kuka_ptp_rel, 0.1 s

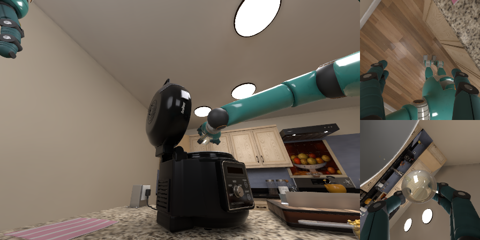R joints -14 132 46 108 -155 70 -124, 630 -413 1271, 87 -48 8, 30 66 69, 35, tips 0 -27 145, 12 25 146, -12 26 146. L joints 163 80 -94 94 -47 115 -35, 382 242 1243, 0 0 -100, 0 -100 0, 126, tips 0 75 145, 12 -74 147, -12 -74 147. Torso joints 411. Camera 160 -29 1053, 79 -38 48, -43 -90 0

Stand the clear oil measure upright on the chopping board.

R: PTP_REL {A1 0.33, A2 0.02, A3 0.38, A4 -0.63, A5 2.00, A6 -0.56, A7 -0.46}
R: GRIP(20.4)
